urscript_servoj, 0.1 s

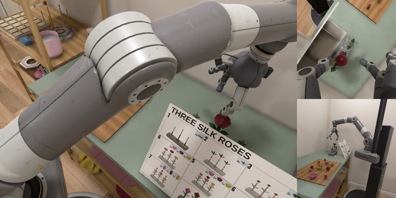R joints 15 44 27 61 -44 106 -85, 692 28 277, -17 12 -98, 51 86 2, 81, tips 0 -53 176, 30 116 164, 0 51 178, -30 117 163. Torso joints 766. Camera 268 -271 764, 31 60 -74, 91 -42 3
servoj([0.2533, 0.7641, 0.4676, 1.0665, -0.7602, 1.8503, -1.4805])
rq_move(120)
set_thumb([0.000, -0.053, 0.176])
set_index([0.030, 0.116, 0.164])
set_middle([0.000, 0.051, 0.178])
set_ring([-0.030, 0.117, 0.163])
set_torso([0.766])

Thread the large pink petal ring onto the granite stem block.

servoj([0.2167, 0.7057, 0.4898, 1.1609, -0.7170, 1.7966, -1.3872])
rq_move(118)
set_thumb([0.000, -0.054, 0.176])
set_index([0.030, 0.124, 0.158])
set_middle([0.000, 0.052, 0.178])
set_ring([-0.030, 0.123, 0.158])
